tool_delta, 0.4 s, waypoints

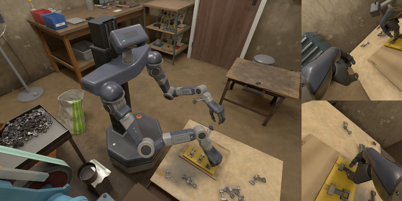R 350 925 466, 1 100 0, 77 0 -64, 3, tips 16 35 123, 16 62 124, 6 44 67, -10 41 60, -21 40 55. L 433 843 710, 25 91 -34, -53 42 74, 27, tips 15 -26 124, 23 -67 125, 6 -68 125, -10 -41 66, -21 -39 60. Base. Camera 1424, -1 67 74, 100 2 0

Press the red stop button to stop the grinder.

R499488479500500500509t499494501i499504501m500500504r500500503l500500504 L500500500500500500501t500500500i501500500m500500500l501500500 B500500500
